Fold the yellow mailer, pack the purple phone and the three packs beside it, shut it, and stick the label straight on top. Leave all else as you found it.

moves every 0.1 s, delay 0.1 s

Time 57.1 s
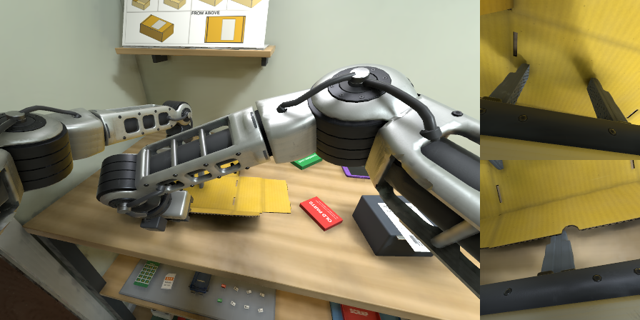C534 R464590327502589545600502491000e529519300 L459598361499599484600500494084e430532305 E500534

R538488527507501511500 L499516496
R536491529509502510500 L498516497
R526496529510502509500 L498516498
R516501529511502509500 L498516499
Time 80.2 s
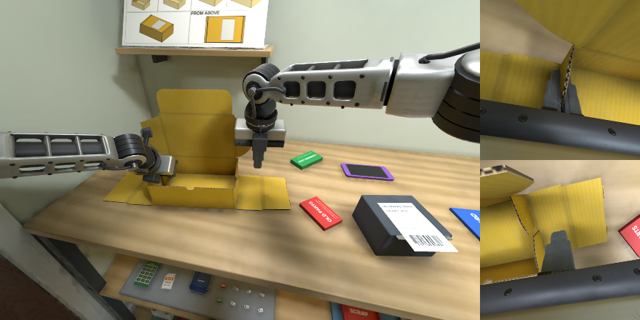C534 R515575356502599516600500491000e569513302 L443596373505579562600500492002e396528289 E500534

R547521499491500500500
R540530498492500500500
R527534499494500500500
R514531500
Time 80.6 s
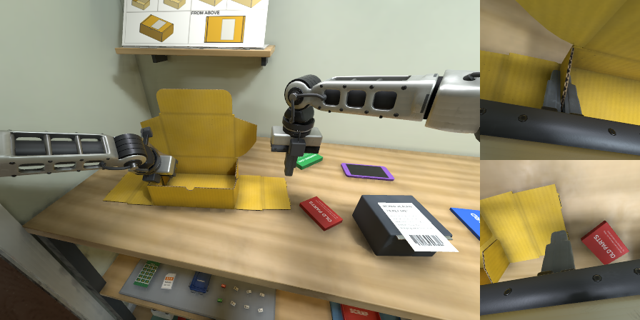C534 R535583354500600503600500492000e582519299 L443596373505579562600500492002e396527289 E500534

R505523501499500500500
R501516501
R500509501
R499504501
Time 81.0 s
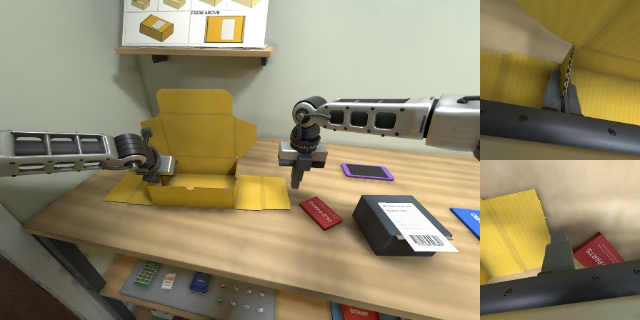C534 R539593354500600500600500492000e584524299 L443596373505579562600500492002e396527289 E500534

hold
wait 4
R499500501
hold
hold
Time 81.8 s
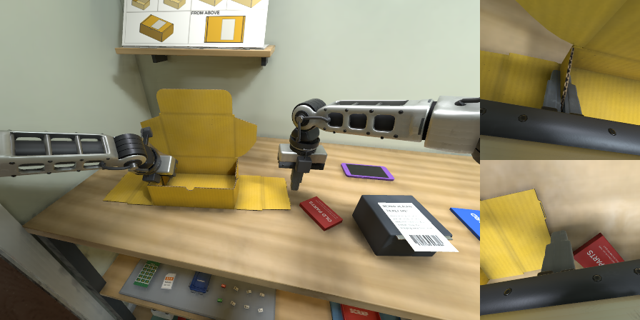C534 R539593354500600500600500491000e584524300 L443596373505579562600500492002e396527289 E500534

hold
R500508504499499499500
R500514505
R499516504
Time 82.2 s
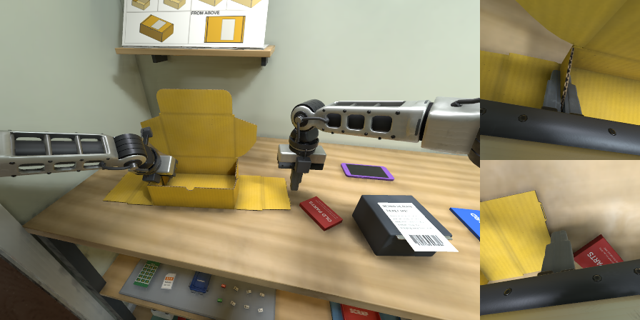C534 R539595355500600500600500492000e583525300 L443596373505579562600500491002e396527289 E500534

R499514502500499500500
R496509501
R493504501
R489504502
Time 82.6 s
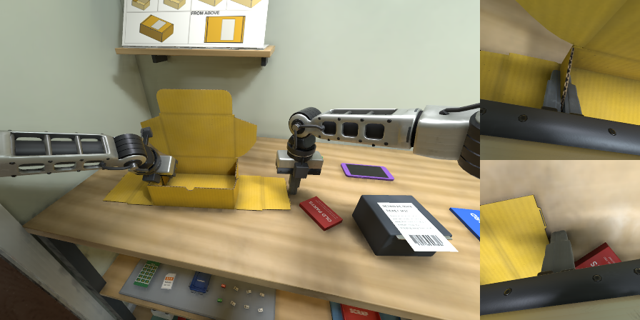C534 R538599355501600500600499493000e582527301 L443597373505579562600500491002e396527289 E500534

R486504502
R488503501
R488503501500499503500
R488503501500499510500
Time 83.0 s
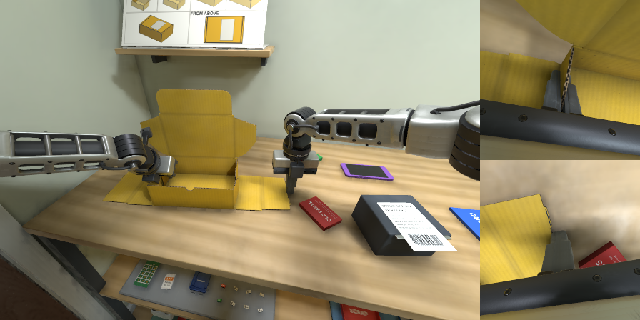C534 R536599356502600500600498492000e579528302 L443597373505579562600500492002e396527289 E500534

R488503501501499517500
R488502500501499521500e523508491
R488501500501499521500
R488500500501499520500
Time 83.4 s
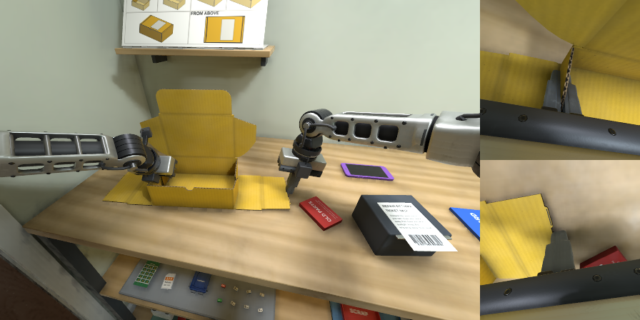C534 R536598356481598501598519493000e586529299 L443596373505579562600500491002e396527289 E500534

R488498500501500519500
R488495501500500516500
R488490501500499514500
R487487501501499512500
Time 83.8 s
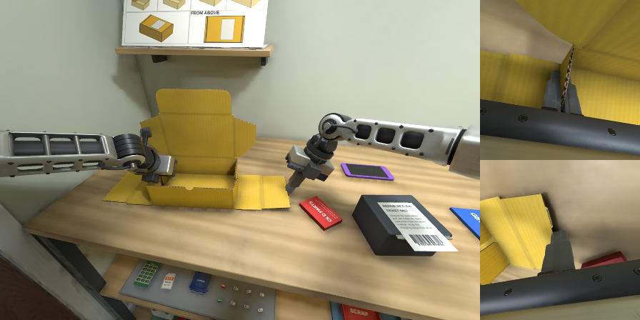C534 R535597355460592502591540493000e594534295 L442596373505579562600500491002e395527289 E500534

R487486501501500511500
R485487501501500512500
R482489502500499513500
R480492502500499510500
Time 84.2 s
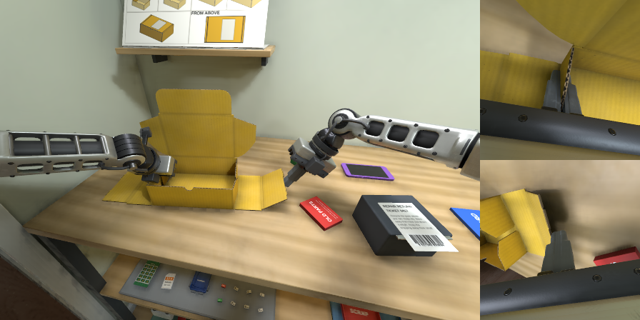C534 R531591356446584504584554494000e598535293 L442596373505579562600500492002e396527289 E500534

R479495502500500506500
R479504502500500501500
R480512502500500495500
R485518502499500489500
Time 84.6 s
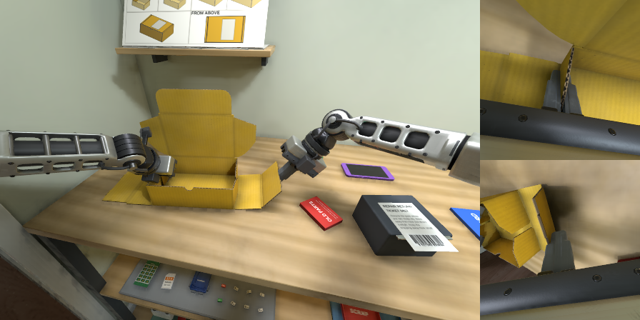C534 R524590356441581504581559494000e596537294 L442596373505579562600500492002e396527289 E500534

R488519501498500486500
R489523501498499483500
R496513502499500482500
R499508501499500481500e473483511
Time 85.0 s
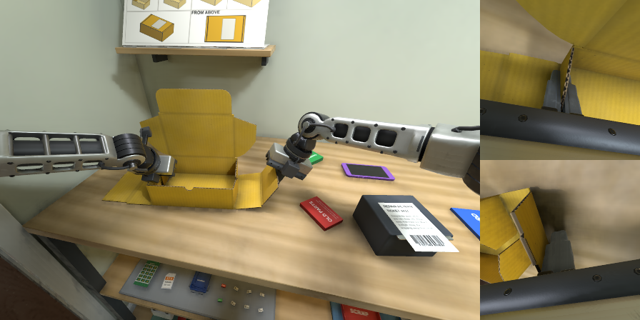C534 R520596356457590502590543494000e587535299 L443596373505579562600500492002e396527289 E500534

R499507501499500481500
R497506502499500481500
R495506502499500482500
R491504502499500488500
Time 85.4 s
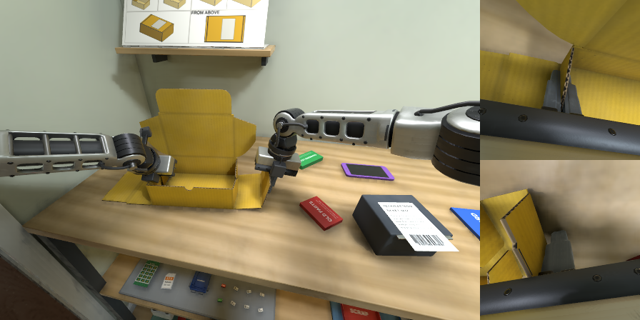C534 R520598356486599501599514493000e575529303 L442596373505579562600500492002e396527289 E500534

R488503502
R487503502
R487503502
hold
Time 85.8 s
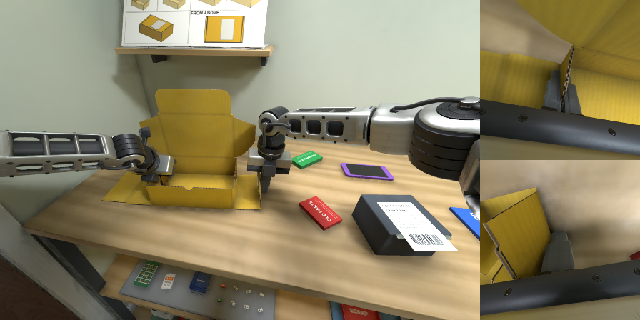C534 R517598357495600500600505493000e567528305 L442596373505579562600500492002e395527289 E500534

R491503501
hold
hold
R491502501500499508500
R490502501501499514500
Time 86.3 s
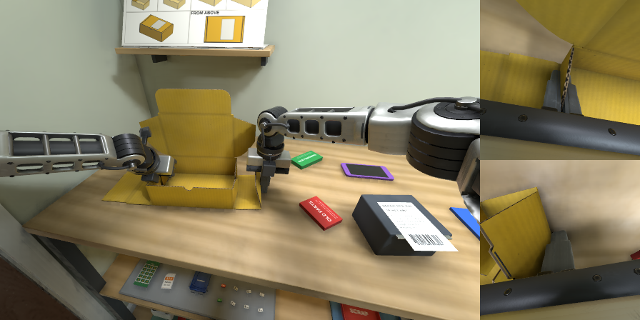C534 R517598357495600500600505492000e567528305 L442596374505579562600500492002e395527289 E500534

R490502501501500517500
R490501501500500518500
R491500501500499518500
R491498501501499517500
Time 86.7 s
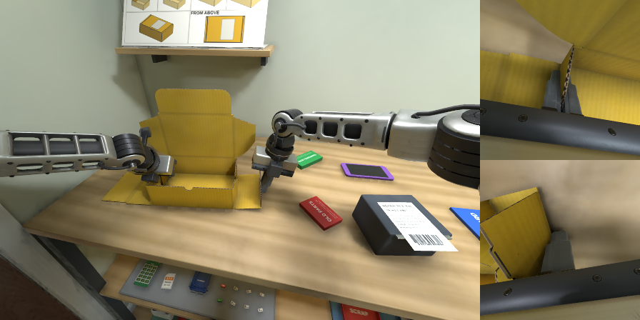C534 R517598357476597502597524493000e576531303 L442596374505579562600500492002e395527289 E500534

R491495501501500514500
R490490501501500512500
R488485501
R486482501500500504514
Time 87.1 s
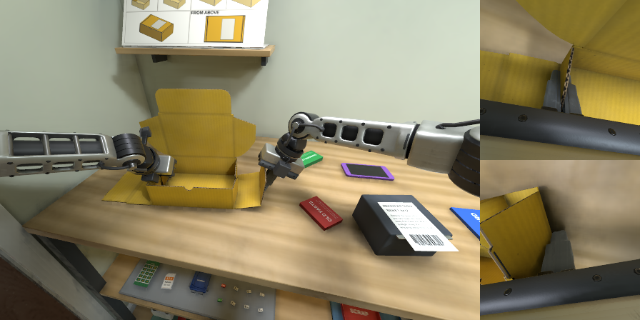C534 R516596357458591503590542493000e583534300 L442596373505579562600500492002e395527289 E500534

R484483500501500503508
R483486500502501503513
R486490500503501503500
R487491500503501505515
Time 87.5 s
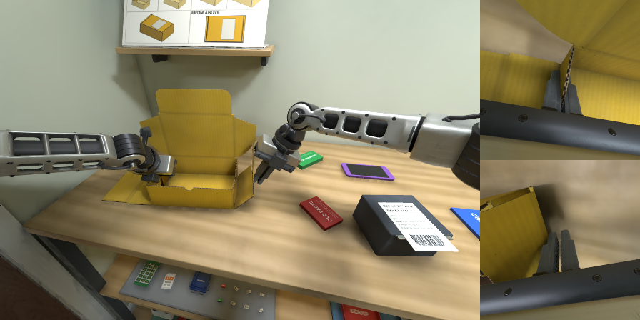C534 R511588357454589505589546493017e583532300 L443596373505579562600500491002e396527289 E500534

R489492499504502505500
R491492499504502505511
R495491499504502505500
R497490499504503505506e509494496
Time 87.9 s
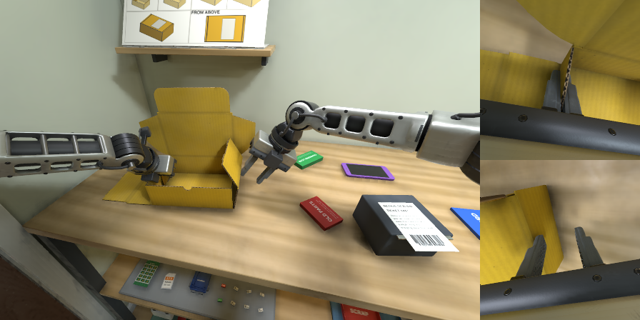C534 R507585356449586511586551494042e585531300 L443596373508578562600498491002e395527288 E500534

R491491500503502504500
R485496501502501501493
R480499502501501498500
R478500502500500495487
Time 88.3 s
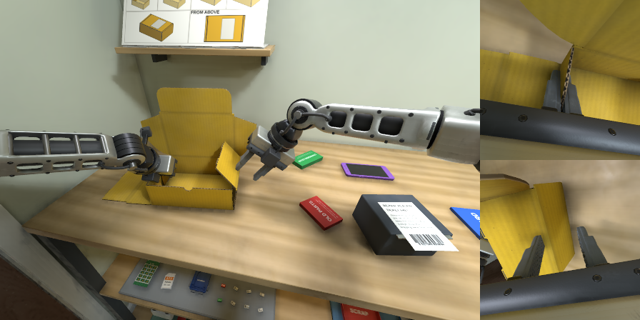C534 R503581356446582517583556494048e586528299 L443596373506578562600500491002e396527289 E500534

R481502502499500491500
R486505502498500486496
R490509501498500482500
R493512501498500481500
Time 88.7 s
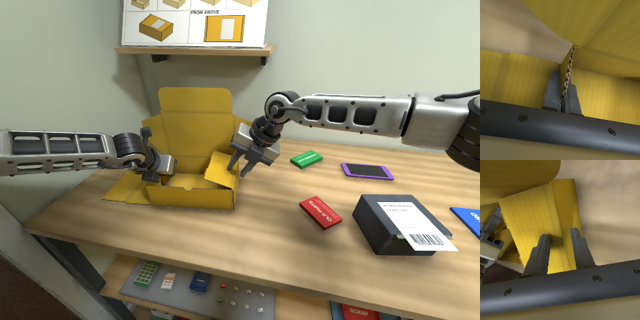C534 R496580356457589517589545493030e576524302 L443596373505579561600500491002e396527289 E500534

R496515500499500481500
R499519500500500480500
R501521498502500480500
R503523498505501482495
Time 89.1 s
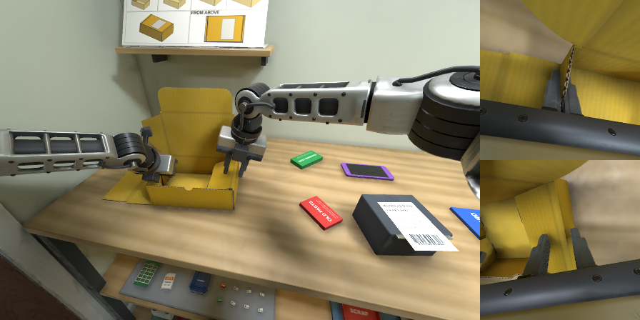C534 R495582356481597517598520493031e562519304 L443596374505579561600500491002e396527289 E500534

R504519502510501487500
R505514508515501493496e494488498
R504512510517501496500e497489498
R503511511518501496495
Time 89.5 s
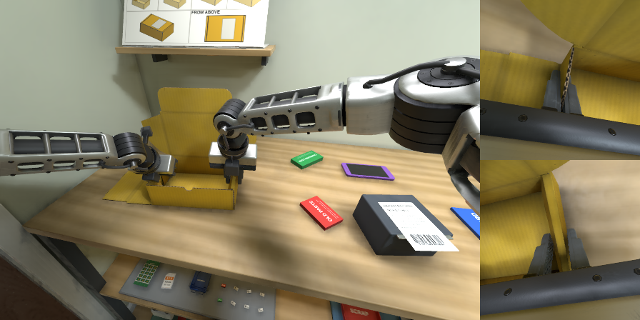C534 R496589356499595531600503493022e555517304 L443596373506579561600500491002e396527289 E500534

R503511510518501496500
R505513511516500497490
R504510509510500498500 L499514498
R503508507 L500511498
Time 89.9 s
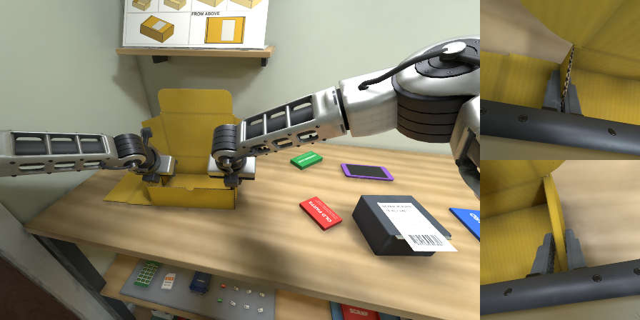C534 R496591359502584554600502493015e553513304 L443597374505579562600500491002e396527290 E500534

R503507506 L500508498
R503505506 L500506498
R502505505500501498495 L501505499
R502506504 L501505499
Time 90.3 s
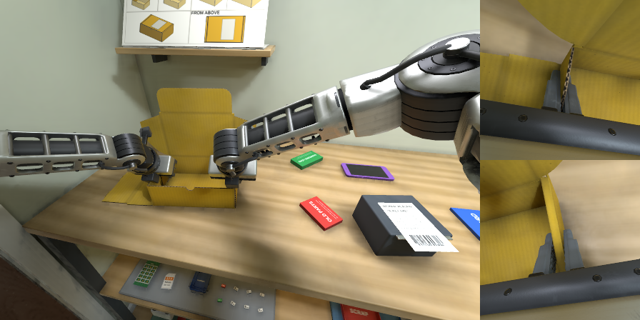C534 R496591360503582557600501494012e554512303 L442596373505579562600500492002e396527289 E500534

R501512503
R500519503
R500524503
R500526502
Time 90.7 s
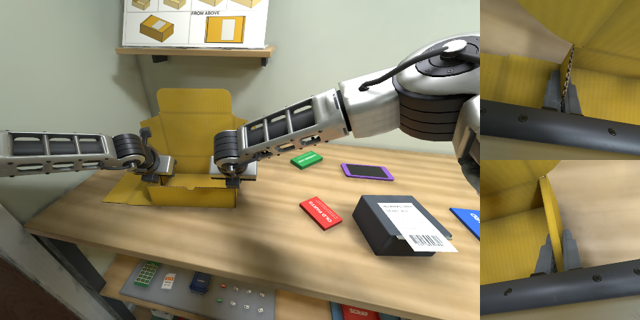C534 R497592360503582558600500494009e553513303 L442597373505579562600500492002e396527289 E500534

R500526501
R500524500
R500522500
hold
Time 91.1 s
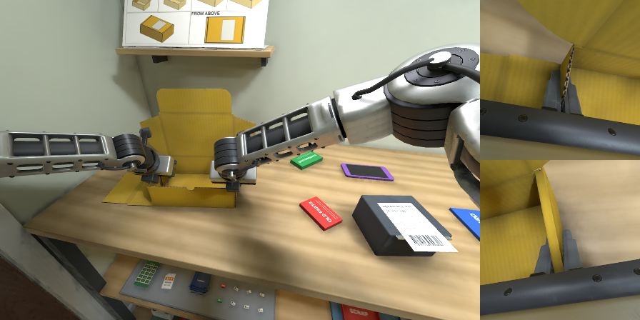C534 R497595361503582558600500494010e552515304 L442597373505579562600500492002e396527289 E500534

hold
R501518501 L502502499501501500526
R500514501 L502498498500500500500
R501510501 L500486489496499500500
R501507501 L497474480492498500500
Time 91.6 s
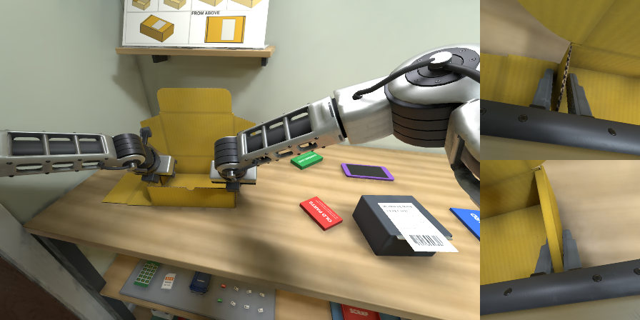C534 R497595361503582557600500494009e553515304 L443596373505579561600500492028e396527289 E500534

R501506501 L497466474489498500500
R501506500 L497465471487498500493
R507506495 L494470466483498501500
R514506489 L492478461479499501486
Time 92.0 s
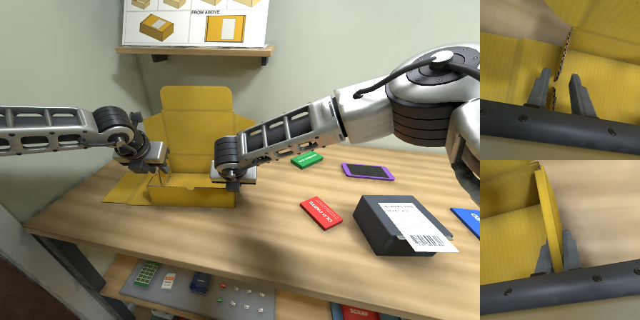C534 R497595360503582557600500494009e553515303 L441583362503587549600500495028e392519283 E500534

R526506479 L491489465480499501500
R536506471 L492498472482500501494
R543506466e541493493 L492503475484500500500
R546506463e546499491 L492503476485500500494e499497498
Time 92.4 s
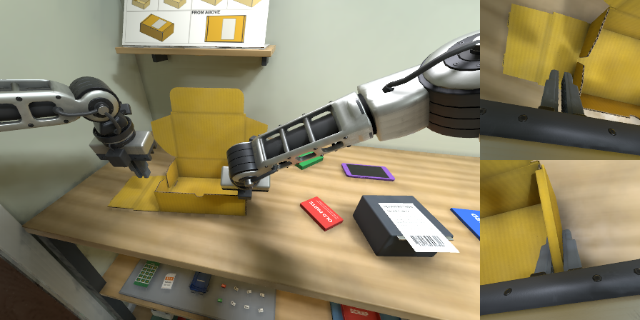C534 R506595352504582557600500493009e562511302 L438577347501597524600500496007e390516280 E500534

R544506464e544502490 L492503476485500501500
R540506467e543509489 L492504478486500501500
R531506475e534509490 L490514487491500500500
R521506484e521507493 L490524496
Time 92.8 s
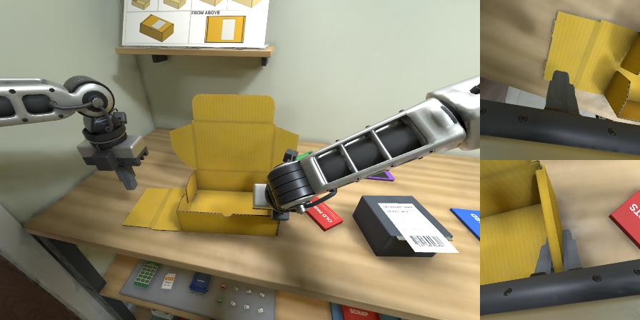C534 R523595337504582557600501493009e581510297 L434579337500600503600500496000e390515279 E500534

R511506492 L493529500
R506507497 L498528500
R504510499 L500524500
R504513499 L500519501
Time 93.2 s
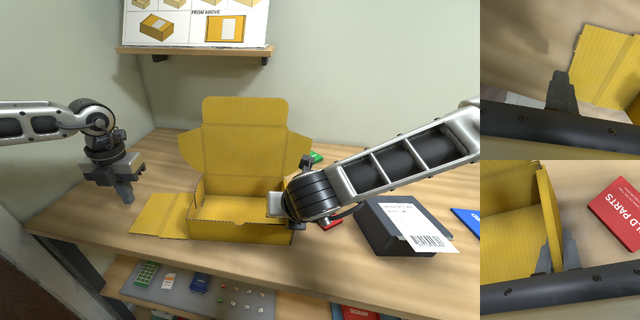C534 R528595333504582557600501493009e587511294 L431590336500600500600500496000e389519280 E500534

R504514499 L501511501
hold
hold
L500500501
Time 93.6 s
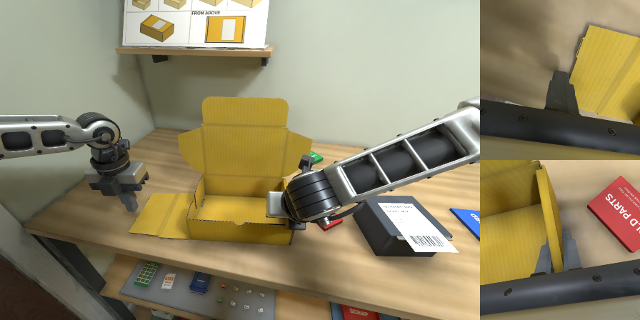C534 R528595333504582557600501493009e587511295 L431595336500600500600500496000e389522281 E500534

hold
hold
hold
L501498500
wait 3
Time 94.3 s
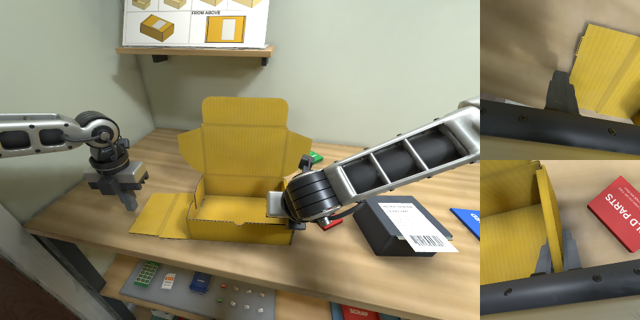C534 R528595333504582557600501493009e587511295 L431594336500600500600500496000e389521281 E500534

L499507505500502501500
L498513509500503501500
L499515507
L501513503
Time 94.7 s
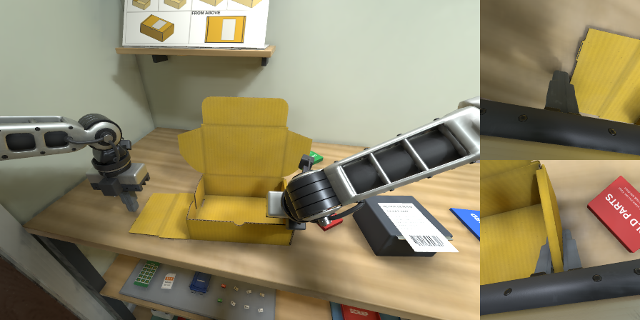C534 R528595333504582557600501493009e587511295 L431597337500600500600500494000e390522282 E500534

L504508501
L507505500
L511505500
L515505500
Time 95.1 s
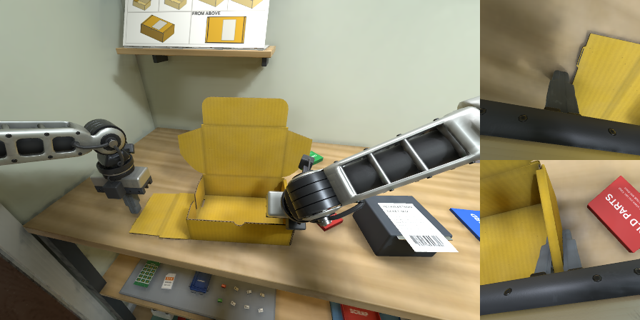C534 R528595333504582557600501493009e587511295 L431599338499600500600501494000e391523283 E500534

L514505500
L510505499499500498500
L510504499499500490500
L510503499498501483500
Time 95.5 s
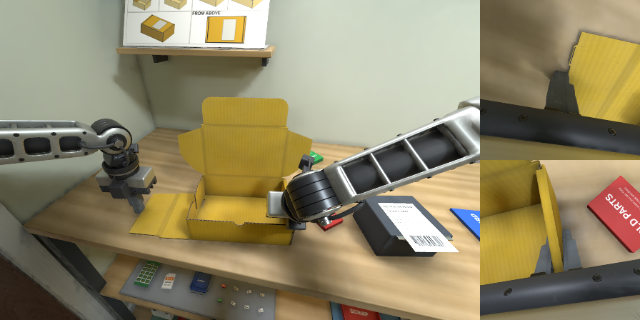C534 R528595333504582557600501493009e587511295 L434599338498600500600502494000e392523285 E500534

L510503499498501479500
L510502499498500480500e489511489
L509502499498498483500e492506491
L509502499498496487500e495507495
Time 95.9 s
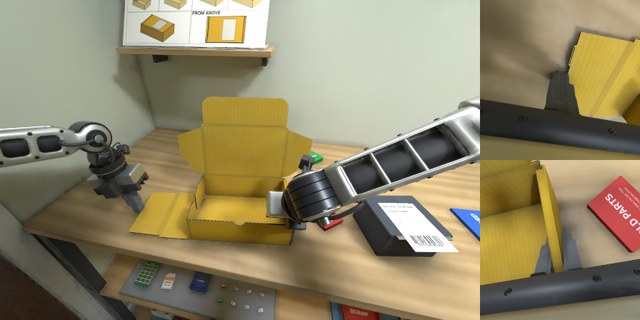C534 R528595333504582557600501493009e587511295 L434598338522598498597478494000e387527279 E500534

L508502499497495490500
L508500498496495490500
L509497498496494490500
L510492498496494489500
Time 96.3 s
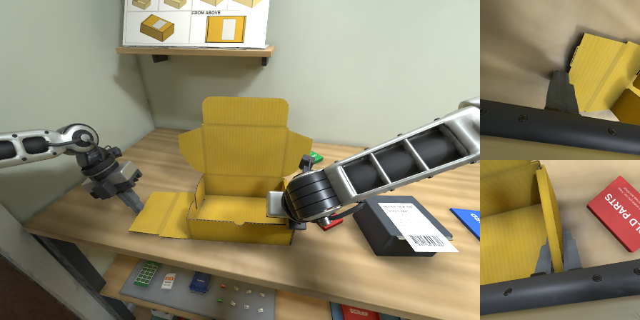C534 R528595333504582557600501493009e587511295 L434598338536593498593464502000e384529277 E500534

L511487499497495489500
L511487499497496489500
L514488499496496488500
L517489498496496488500
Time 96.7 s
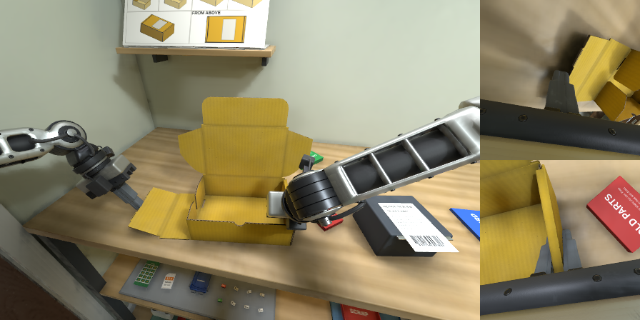C534 R528595333504582557600500493009e587511295 L436593338549587497587452511000e382530274 E500534

L519491499498498490500
L521495500500501494500
L522504500503505499500
L520511500505507504500
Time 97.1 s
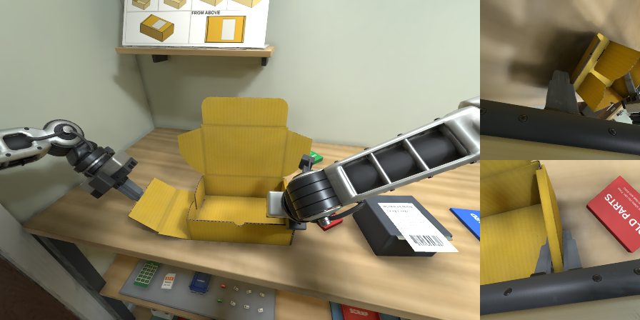C534 R528595333504582557600500493009e587511295 L443589337560580496579441515000e382532274 E500534

L514513500505507507500
L511512500504507508500
L510516500503507508500e508495510
L510520500503507509500
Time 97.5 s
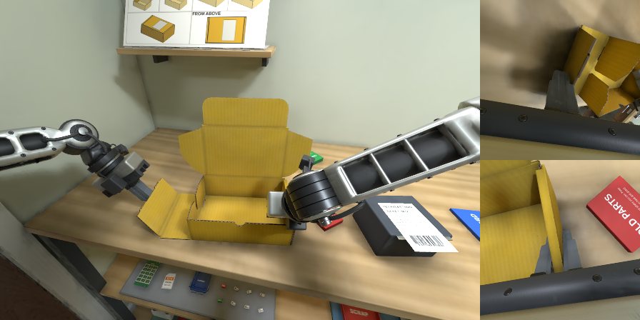C534 R529595333504582557600500493009e587511295 L447591337553585497585447503000e384531277 E500534

L509523500502505513500
L509526499501504518500
L508529498500502520500
L507532498499501521500
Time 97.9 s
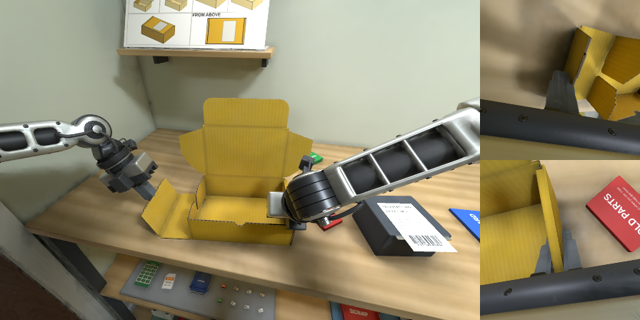C534 R529595334504582557600500492009e587512296 L448591338542591499591458495000e388527281 E500534

L507523501500501521500
R503514500 L507505501502501519500
L510505501501500511500
L514505501
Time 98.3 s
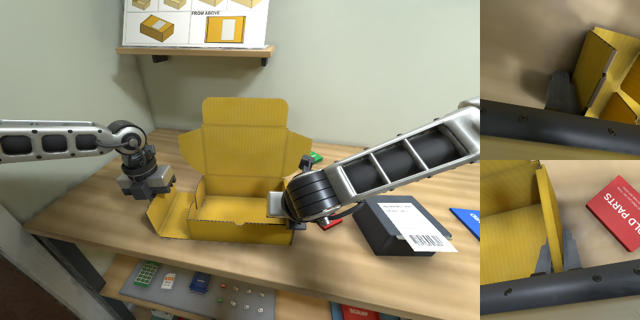C534 R528595333504582556600500493009e587511295 L450599337509600499599491494000e397523289 E500534

L514504500
L513504500
hold
hold
